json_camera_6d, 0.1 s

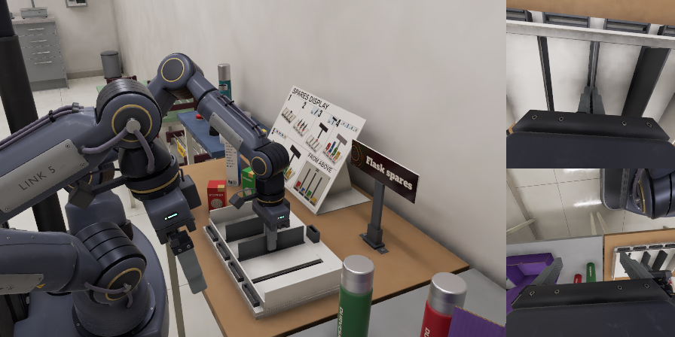R -96 124 616, 21 84 49, -40 -39 83, 110. L 43 184 1071, 3 90 43, -40 -38 83, 2. Base. Camera 667, -3 -90 -43
{"right": {"position": [-0.096, 0.124, 0.616], "rotation": [-0.893, 0.373, -0.251, -0.395, -0.387, 0.833], "gripper": 0.110}, "left": {"position": [0.043, 0.184, 1.071], "rotation": [-0.918, 0.192, -0.347, -0.396, -0.384, 0.834], "gripper": 0.002}, "base": [0.000, 0.000, 0.000]}

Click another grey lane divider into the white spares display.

{"right": {"position": [-0.096, 0.125, 0.616], "rotation": [-0.893, 0.374, -0.251, -0.395, -0.386, 0.834], "gripper": 0.110}, "left": {"position": [0.043, 0.183, 1.071], "rotation": [-0.918, 0.192, -0.347, -0.396, -0.385, 0.834], "gripper": 0.018}, "base": [0.000, 0.000, 0.000]}
